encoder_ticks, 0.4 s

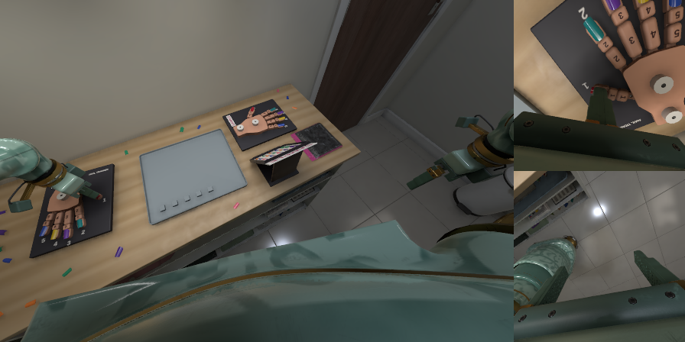R joints -47 56 57 123 115 -123 46, 236 -523 132, 0 0 -100, 0 -100 0, 110. L joints 81 71 -99 92 105 -78 11, 440 453 41, 0 1 -100, 56 83 1, 0. Torso joints 330. Base. Camera 133 -14 549, 48 -10 -87, -21 -98 0
1519,2682,2693,3453,3358,651,2574,110,2975,2856,916,3096,3245,1159,2172,0,330,0,0,2048

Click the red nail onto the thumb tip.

1519,2682,2693,3452,3357,651,2573,110,2987,2866,921,3110,3255,1137,2183,0,330,0,0,2048
